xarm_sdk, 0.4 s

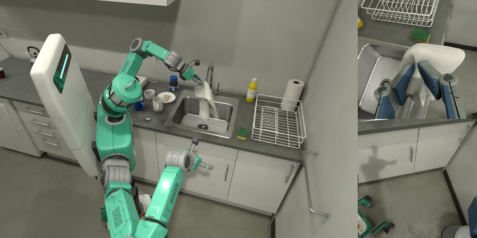R 395 -285 1182, 57 50 -65, 60 -80 -8, 116. L 529 161 1296, 72 -7 -69, -10 -100 0, 5. Base. Camera 145 -951 1997, 17 75 -64, 97 -22 0
right.set_servo_cartesian([395.1, -284.7, 1181.8, -173.3, -48.8, 32.0])
right.set_gripper_position(850)
left.set_servo_cartesian([528.9, 160.9, 1296.3, -179.8, -46.7, -5.7])
left.set_gripper_position(35)
base.move(0.0, 0.0, 0.0)

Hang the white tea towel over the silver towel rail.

right.set_servo_cartesian([393.1, -276.8, 1184.4, -173.8, -48.7, 32.3])
left.set_servo_cartesian([526.6, 169.7, 1296.3, -180.3, -46.9, -5.5])
left.set_gripper_position(0)
base.move(23.3, -6.7, -2.3)
